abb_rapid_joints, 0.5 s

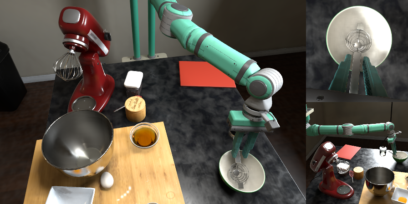R joints 6 95 -102 37 -88 76 45, 918 137 85, 26 -6 -96, -22 -97 0, 26. Camera 1202 -225 748, -65 12 -75, 18 98 1
MoveAbsJ [6.2,95.1,-101.7,37.4,-88.4,75.9,44.8], vmax, fine, tool0;
g_MoveTo 26.0;

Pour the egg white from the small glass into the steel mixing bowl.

MoveAbsJ [11.2,104.5,-106.5,67.0,-96.6,77.4,80.2], vmax, fine, tool0;
